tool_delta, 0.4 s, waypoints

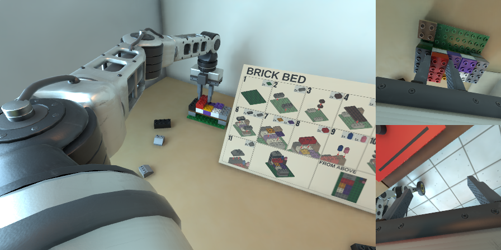R 583 285 -320, 0 100 0, 58 0 -81, 110. L 68 393 632, 0 100 0, 89 0 -45, 30. Base. Head 54 40. Camera 469, 0 65 76, 100 0 0

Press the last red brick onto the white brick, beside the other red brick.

R500500500 L499499511500500499470 B500500500
